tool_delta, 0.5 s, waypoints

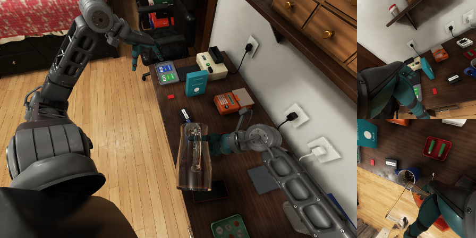R 53 503 190, -98 17 6, 18 98 11, 96, tips 15 -9 123, 21 108 123, 3 103 127, -13 105 123. L -122 402 485, 0 100 0, -85 0 -53, 96, tips 15 12 123, 21 -106 124, 4 -106 125, -13 -107 122. Base. Camera 679, 0 87 49, 100 0 0

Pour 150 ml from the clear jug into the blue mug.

R502496499500499506488t504525503i499482505m500483501r500488502 L500500500
